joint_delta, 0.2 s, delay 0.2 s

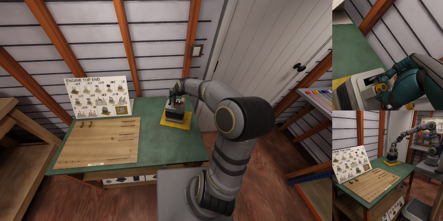R joints 19 16 29 105 -9 24 0, 543 79 229, 0 0 -100, 97 23 0, 8, tips 10 24 104, 17 53 105, 5 37 59. Torso joints 577. Base. Camera 17 154 746, 65 -4 -76, -6 -100 0

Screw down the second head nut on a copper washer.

R500500500500500500500492t500514499i503486497m500500499 B500500500
